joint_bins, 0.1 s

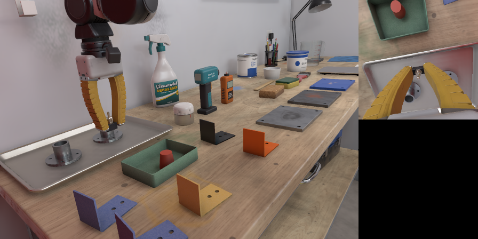R joints -62 52 130 0 90 17, 341 586 79, 1 0 -100, -71 70 0, 24. Torso joints 231. Camera -253 440 279, 95 -3 -32, -6 -99 -8

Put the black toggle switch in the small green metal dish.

127 120 137 128 128 129 8 128
